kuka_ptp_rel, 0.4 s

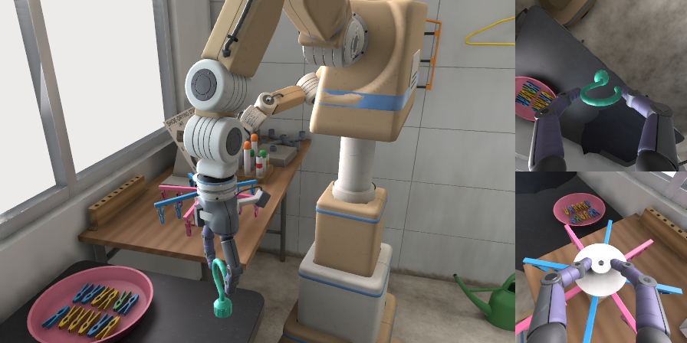R joints 44 3 -71 68 -26 -21 134, 442 123 176, 35 71 -62, 90 -43 1, 25, tips 0 -21 145, 0 21 147. L joints 3 123 -75 109 -16 15 58, 87 635 247, 0 0 -100, -80 59 0, 57, tips 0 37 145, 0 -37 146. Torso joints 679. Base. Camera -198 1081 648, 40 -83 -38, -90 -43 -1

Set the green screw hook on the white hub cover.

R: PTP_REL {A1 -0.12, A2 -0.27, A3 -0.11, A4 -0.63, A5 0.30, A6 0.31, A7 -0.32}
R: GRIP(11.3)
R: SET_thumb({thumb_x 0.0, thumb_y -8.2, thumb_z 2.8})
R: SET_index({index_x 0.0, index_y 12.5, index_z 5.9})
L: GRIP(42.0)
